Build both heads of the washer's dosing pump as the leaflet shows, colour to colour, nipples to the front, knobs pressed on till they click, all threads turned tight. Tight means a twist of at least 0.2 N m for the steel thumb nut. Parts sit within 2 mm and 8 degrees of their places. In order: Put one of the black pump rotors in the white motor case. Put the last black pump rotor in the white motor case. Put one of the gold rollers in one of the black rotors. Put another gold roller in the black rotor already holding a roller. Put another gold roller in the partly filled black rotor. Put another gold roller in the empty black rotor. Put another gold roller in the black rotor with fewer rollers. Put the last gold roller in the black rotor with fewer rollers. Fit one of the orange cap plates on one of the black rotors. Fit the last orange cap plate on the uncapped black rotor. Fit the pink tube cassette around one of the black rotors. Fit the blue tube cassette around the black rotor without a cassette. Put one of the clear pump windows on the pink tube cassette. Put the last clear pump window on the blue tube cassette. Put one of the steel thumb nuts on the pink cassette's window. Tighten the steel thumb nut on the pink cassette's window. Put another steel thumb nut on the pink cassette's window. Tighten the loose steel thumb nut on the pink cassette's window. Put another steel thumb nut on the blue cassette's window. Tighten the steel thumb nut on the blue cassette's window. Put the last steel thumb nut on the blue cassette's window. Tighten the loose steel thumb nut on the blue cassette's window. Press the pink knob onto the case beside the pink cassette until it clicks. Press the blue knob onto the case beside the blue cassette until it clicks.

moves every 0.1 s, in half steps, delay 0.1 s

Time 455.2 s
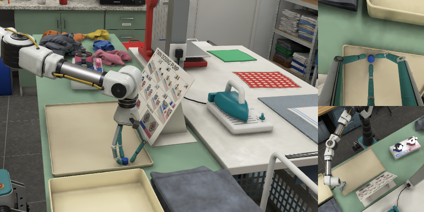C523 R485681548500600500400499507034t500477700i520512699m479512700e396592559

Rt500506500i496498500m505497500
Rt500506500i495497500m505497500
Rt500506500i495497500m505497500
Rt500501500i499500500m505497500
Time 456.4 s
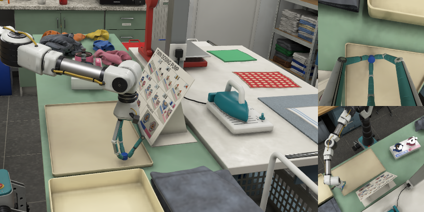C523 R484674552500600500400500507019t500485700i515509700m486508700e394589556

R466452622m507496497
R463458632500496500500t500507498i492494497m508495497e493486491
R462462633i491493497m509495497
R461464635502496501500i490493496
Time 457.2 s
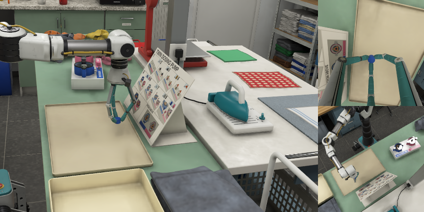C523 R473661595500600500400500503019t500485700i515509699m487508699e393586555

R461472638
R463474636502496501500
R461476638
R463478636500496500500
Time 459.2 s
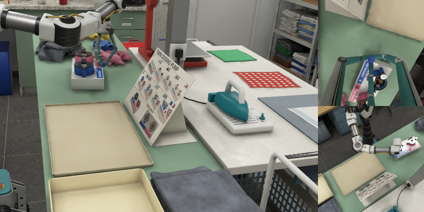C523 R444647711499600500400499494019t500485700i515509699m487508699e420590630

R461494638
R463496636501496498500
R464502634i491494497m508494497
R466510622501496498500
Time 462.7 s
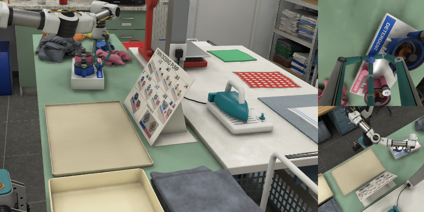C523 R434666751500600500400500490017t500486699i515508699m487506698e409594665

R498516499i481489493m518492494
R498516499
R498518499
hold
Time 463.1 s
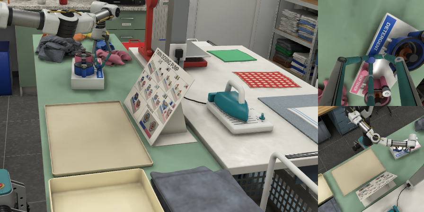C523 R434667751500600501400500490017t500487699i515509699m487507698e409595665

hold
R498508499
R498500499i481488493m519493493
R498494499
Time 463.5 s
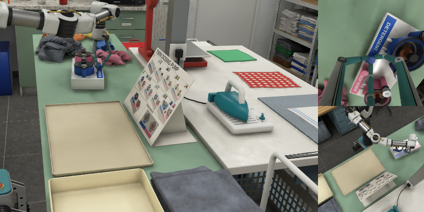C523 R434667751500600500400500490017t500487699i515509699m487507698e409595666

R497488498
R497488498
hold
hold
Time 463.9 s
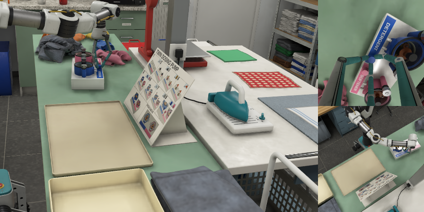C523 R435666751500600500400500490018t500487699i515509699m487507699e409594665

R496490500t500511496i485490494m515494495
R496488500t500504499i495497499m505498499
R496484500t500499500i501500500m499500500
R496480500t500499500i501501500m499500500
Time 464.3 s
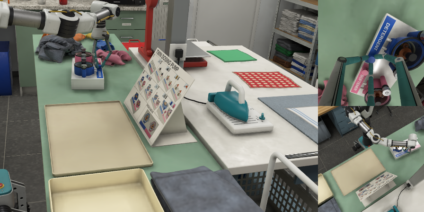C523 R435666751500600500400500490020t500485699i516509700m486508700e410594665

R497466501t500499499i501501499m499501499
R497452501t500498500i502501500m499501500
R497426501t500493500i505503500m495503500
R496402500t500488500i509505500m490506500
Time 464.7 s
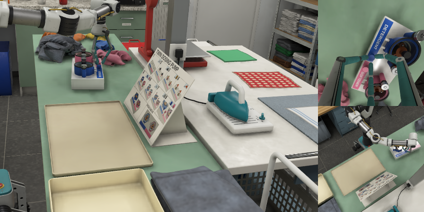C523 R435658751500600500400500490027t500482699i519511700m484509699e410590665

R497378501t500484500i512507500m487508500
R497366501t500483501i514508500m485509500
R497368501t500485501i513508500m487508500
R496380500i507504500
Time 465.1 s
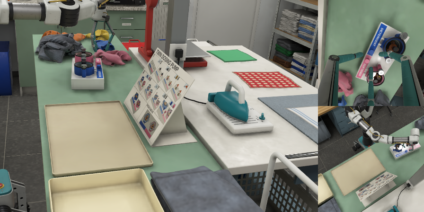C523 R435637751500600501400500490067t500460700i535520700m466519699e411579666

R496404500
R495426501
R497456501
hold
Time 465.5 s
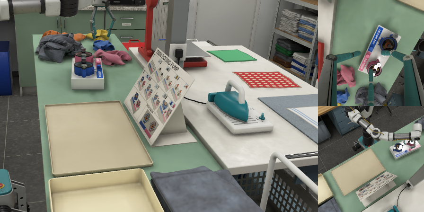C523 R434623751500600500400500490074t500456700i538522700m463522699e410571667

hold
hold
hold
hold
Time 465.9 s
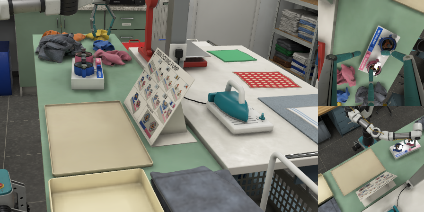C523 R435623751500600500400500490074t500456700i538522700m463522699e410571668

hold
hold
hold
hold
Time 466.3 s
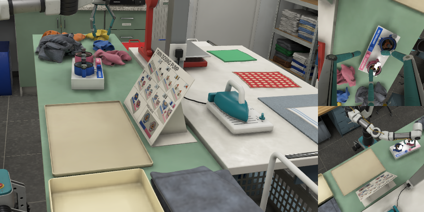C523 R435623751500600500400500490074t500456700i538522700m463522699e410571668

done
